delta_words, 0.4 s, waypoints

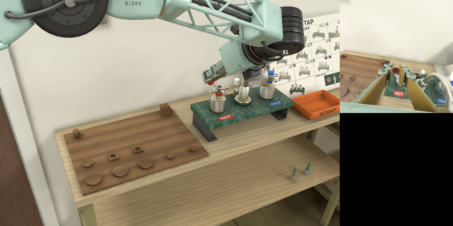R 135 512 936, -35 68 65, 89 2 46, 22. Camera 720, 0 57 82, 100 -1 0

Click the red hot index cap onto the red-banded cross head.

R right 33 down 3 away 5 tipaway 3 cw 6 tipleft 1 close 10
